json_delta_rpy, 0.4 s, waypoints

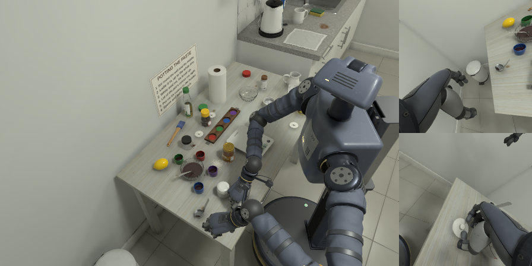R 377 77 764, 0 0 -100, 67 75 0, 14, tips 17 26 106, 18 67 107, 6 43 74, -10 40 66, -22 39 60. L 460 279 950, 0 0 -100, -100 9 0, 66, tips 15 -6 125, 24 -88 126, 7 -87 125, -10 -40 66, -21 -40 59. Base. Camera 441 720 1957, 9 -67 -73, -100 -6 -7

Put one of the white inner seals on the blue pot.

{"right": {"position": {"x": -0.5, "y": 0.5, "z": -12.8}, "rotation": {"roll": 0.1, "pitch": 0.0, "yaw": 0.0}, "thumb": {"thumb_x": 0.1, "thumb_y": -0.3, "thumb_z": 0.6}, "index": {"index_x": 0.0, "index_y": 0.1, "index_z": 0.1}, "middle": {"middle_x": 0.0, "middle_y": 0.1, "middle_z": 0.7}, "ring": {"ring_x": 0.0, "ring_y": 0.1, "ring_z": 0.7}, "little": {"little_x": 0.2, "little_y": 0.1, "little_z": 0.0}}, "left": {"position": {"x": -0.1, "y": -0.2, "z": 0.1}, "thumb": {"thumb_x": 0.1, "thumb_y": 0.8, "thumb_z": -0.1}, "index": {"index_x": 0.0, "index_y": -0.2, "index_z": 0.0}, "middle": {"middle_x": 0.0, "middle_y": 0.1, "middle_z": 0.0}, "ring": {"ring_x": -0.1, "ring_y": 0.1, "ring_z": -0.5}, "little": {"little_x": -0.5, "little_y": 0.0, "little_z": -0.7}}, "base": {"forward": -0.2, "left": 0.0, "turn_left": 0.0}}
